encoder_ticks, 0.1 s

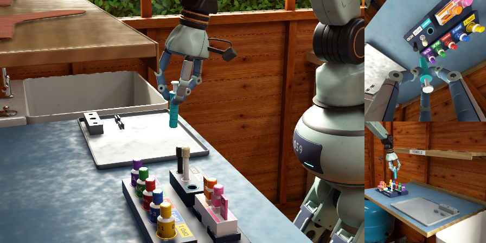R joints -23 15 101 -13 45 7, 493 174 224, 26 -1 -97, 89 39 23, 13, tips 0 -14 146, 13 7 147, -13 7 146. Torso joints 286. Base. Camera 778 1164 512, -27 -91 -32, -96 29 -1
1790,2215,3195,1903,2560,2129,13,0,-14,146,13,7,147,-13,7,146,286,0,0,2048

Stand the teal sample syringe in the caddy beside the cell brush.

1729,2254,3197,1872,2531,2215,0,0,-6,142,2,0,141,-4,2,141,286,0,0,2048
